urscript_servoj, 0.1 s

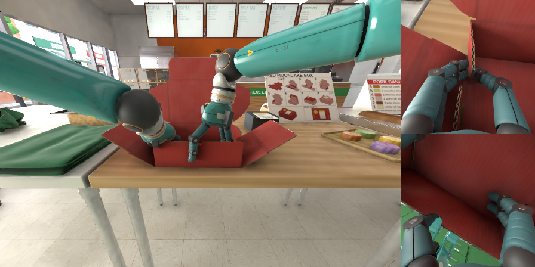R joints 89 31 -78 65 -80 76 -72, 526 -22 31, -12 21 -97, 51 -82 -24, 81, tips 0 -53 146, 12 45 147, -12 45 147. L joints 86 44 -95 97 -155 64 13, 614 118 28, 77 4 -64, 6 -100 1, 0, tips 0 10 145, 12 -5 146, -12 -6 146. Torso joints 477. Base. Head 0 22. Camera 199 0 228, 93 0 -37, 0 -100 0
servoj([1.5459, 0.5420, -1.3536, 1.1369, -1.3971, 1.3258, -1.2653]) # right
rq_move(92) # right
set_thumb([0.000, -0.053, 0.146]) # right
set_index([0.012, 0.045, 0.147]) # right
set_middle([-0.012, 0.045, 0.147]) # right
servoj([1.5038, 0.7617, -1.6588, 1.6952, -2.7031, 1.1210, 0.2306]) # left
rq_move(255) # left
set_thumb([0.000, 0.010, 0.145]) # left
set_index([0.012, -0.005, 0.146]) # left
set_middle([-0.012, -0.006, 0.146]) # left
set_torso([0.477])
set_base([0.000, 0.000, 0.0000])
set_head([-0.0001, 0.3849])

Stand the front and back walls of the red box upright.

servoj([1.5409, 0.5378, -1.3505, 1.1119, -1.3909, 1.3272, -1.2780]) # right
rq_move(68) # right
set_thumb([0.000, -0.054, 0.146]) # right
set_index([0.012, 0.054, 0.147]) # right
set_middle([-0.012, 0.055, 0.147]) # right
servoj([1.4967, 0.7539, -1.6608, 1.6800, -2.7095, 1.1181, 0.2367]) # left
set_thumb([0.000, 0.003, 0.142]) # left
set_index([0.012, 0.001, 0.143]) # left
set_middle([-0.012, -0.001, 0.144]) # left
set_torso([0.475])
set_base([0.000, 0.000, -0.0003])
set_head([-0.0001, 0.3878])
